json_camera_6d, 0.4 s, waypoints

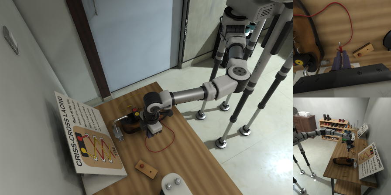R 11 171 918, -5 68 73, 52 64 -56, 6. Camera 1734, -6 -62 -78
{"arm": {"position": [0.011, 0.171, 0.918], "rotation": [0.853, -0.347, 0.388, 0.518, 0.644, -0.562], "gripper": 0.006}}

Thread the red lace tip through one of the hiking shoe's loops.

{"arm": {"position": [0.016, 0.158, 0.907], "rotation": [0.853, -0.351, 0.385, 0.519, 0.645, -0.561], "gripper": 0.000}}
